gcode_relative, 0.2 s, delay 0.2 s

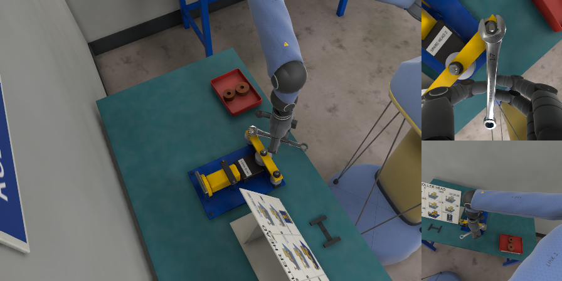R 552 -179 111, -5 -4 -100, -71 -70 7, 12, tips 0 -19 159, 15 16 160, -15 16 160. Base. Camera 909 352 1182, -11 -50 -86, -93 35 -8

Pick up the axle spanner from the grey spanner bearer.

G91 G1 X-0.3 Y-0.1 Z-0.3 A0.0 B0.0 C0.2 S0.0
